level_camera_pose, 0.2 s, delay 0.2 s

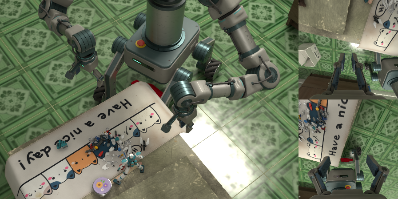R -186 1367 1023, 0 100 0, -84 0 54, 96. L 176 1353 812, 15 99 6, -70 7 72, 19. Camera 1554, 3 83 56, 100 -3 0
R453842506500600500416500554096 L544838453515599506430507572019

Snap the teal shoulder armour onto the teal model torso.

L521848458533594506455510589019
